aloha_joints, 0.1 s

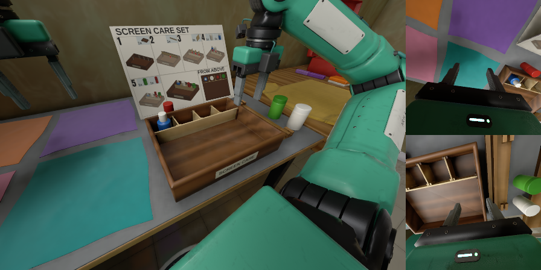R joints -26 108 71 123 130 -114 64, 338 -360 115, 0 0 -100, -13 -99 0, 62. L joints 128 22 -93 86 -54 104 -110, 520 54 159, -1 0 -100, 3 -100 -1, 66. Torso joints 259. Base. Head -36 40. Camera 122 -51 279, 62 -44 -65, -58 -81 0
[2.240, 0.379, -1.622, 1.502, -0.946, 1.808, -1.928, 0.60, -0.454, 1.879, 1.236, 2.144, 2.269, -1.993, 1.110, 0.56, 0.259, 0.000, 0.000, 0.000, -0.620, 0.700]

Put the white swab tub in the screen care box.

[2.240, 0.379, -1.622, 1.504, -0.947, 1.807, -1.927, 0.60, -0.257, 1.840, 1.042, 2.146, 2.269, -2.010, 1.047, 0.59, 0.260, 0.000, 0.000, 0.000, -0.620, 0.700]
